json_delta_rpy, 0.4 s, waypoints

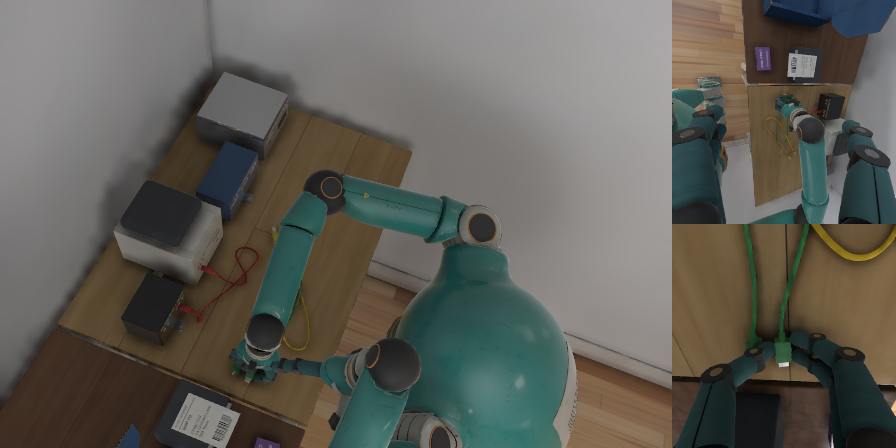R 430 138 838, 10 4 -99, -100 1 -10, 16, tips 0 -18 145, 12 15 146, -12 15 146. L 277 227 1185, 38 0 -92, 92 0 38, 126, tips 0 75 145, 12 -74 147, -12 -74 147. Base. Camera 253 541 2221, 8 -51 -86, -94 -33 11

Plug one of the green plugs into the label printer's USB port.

{"right": {"position": {"x": 1.0, "y": -0.2, "z": -5.1}, "rotation": {"roll": 0.0, "pitch": 5.5, "yaw": 0.0}, "grip": 0.00, "thumb": {"thumb_x": 0.0, "thumb_y": 22.9, "thumb_z": -11.1}, "index": {"index_x": 0.0, "index_y": -17.5, "index_z": -6.8}, "middle": {"middle_x": 0.0, "middle_y": -17.9, "middle_z": -7.9}}, "left": {"position": {"x": 0.5, "y": 0.4, "z": 0.2}}, "base": {"forward": 0.1, "left": 0.0, "turn_left": 0.0}}
